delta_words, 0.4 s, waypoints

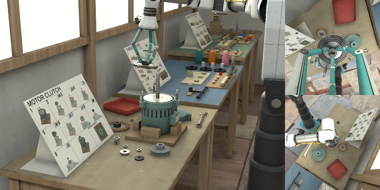R 16 390 1784, -8 100 -2, 97 8 21, 27, tips 0 -20 199, 18 11 199, -17 10 199. Base. Camera 696, 0 29 96, 100 -1 0

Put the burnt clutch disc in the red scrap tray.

R left 49 down 103 away 110 tipaway 1 cw 21 tipleft 5 close 15t500515496i479488492m522489491 B500500500
